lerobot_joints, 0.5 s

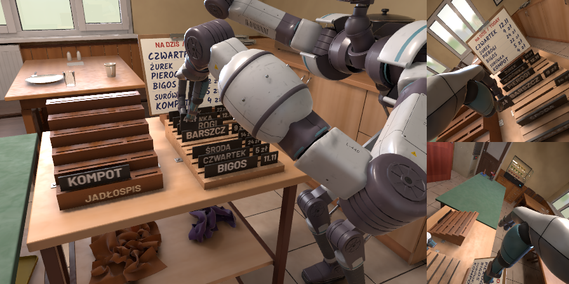R joints 148 44 -63 94 80 -107 46, 723 -221 510, 0 0 -100, 100 0 0, 119, tips 21 -14 152, 30 130 154, 6 130 155. L joints 100 37 -46 108 91 -78 -24, 704 27 162, 11 -13 -98, -10 99 -14, 0, tips 21 -47 153, 34 -67 154, 9 -67 154. Torso joints 300. Base. Camera 889 829 454, -28 -86 -42, -95 30 1
{"right_j1.pos": 147.7, "right_j2.pos": 44.3, "right_j3.pos": -63.1, "right_j4.pos": 94.2, "right_j5.pos": 80.4, "right_j6.pos": -107.1, "right_j7.pos": 46.0, "right_grip.pos": 100, "right_thumb_x.pos": 21.3, "right_thumb_y.pos": -13.6, "right_thumb_z.pos": 151.9, "right_index_x.pos": 30.0, "right_index_y.pos": 129.6, "right_index_z.pos": 153.6, "right_middle_x.pos": 5.7, "right_middle_y.pos": 130.3, "right_middle_z.pos": 154.5, "left_j1.pos": 100.4, "left_j2.pos": 37.5, "left_j3.pos": -46.4, "left_j4.pos": 107.8, "left_j5.pos": 91.3, "left_j6.pos": -77.8, "left_j7.pos": -24.3, "left_grip.pos": 0, "left_thumb_x.pos": 21.5, "left_thumb_y.pos": -47.4, "left_thumb_z.pos": 152.6, "left_index_x.pos": 33.6, "left_index_y.pos": -67.1, "left_index_z.pos": 154.3, "left_middle_x.pos": 8.6, "left_middle_y.pos": -67.0, "left_middle_z.pos": 154.4, "t1.pos": 300.0, "forward.pos": 0.0, "left.pos": 0.0, "turn_left.pos": 0.0}

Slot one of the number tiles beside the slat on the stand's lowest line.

{"right_j1.pos": 147.9, "right_j2.pos": 44.1, "right_j3.pos": -63.1, "right_j4.pos": 94.0, "right_j5.pos": 80.5, "right_j6.pos": -107.2, "right_j7.pos": 46.0, "right_grip.pos": 100, "right_thumb_x.pos": 21.2, "right_thumb_y.pos": -13.5, "right_thumb_z.pos": 151.9, "right_index_x.pos": 30.0, "right_index_y.pos": 129.5, "right_index_z.pos": 153.6, "right_middle_x.pos": 5.7, "right_middle_y.pos": 130.2, "right_middle_z.pos": 154.5, "left_j1.pos": 101.5, "left_j2.pos": 38.0, "left_j3.pos": -46.1, "left_j4.pos": 94.0, "left_j5.pos": 92.5, "left_j6.pos": -78.5, "left_j7.pos": -40.3, "left_grip.pos": 0, "left_thumb_x.pos": 23.5, "left_thumb_y.pos": -68.2, "left_thumb_z.pos": 144.4, "left_index_x.pos": 31.4, "left_index_y.pos": -57.1, "left_index_z.pos": 150.3, "left_middle_x.pos": 7.7, "left_middle_y.pos": -56.1, "left_middle_z.pos": 149.2, "t1.pos": 298.3, "forward.pos": 0.0, "left.pos": 0.0, "turn_left.pos": 0.0}
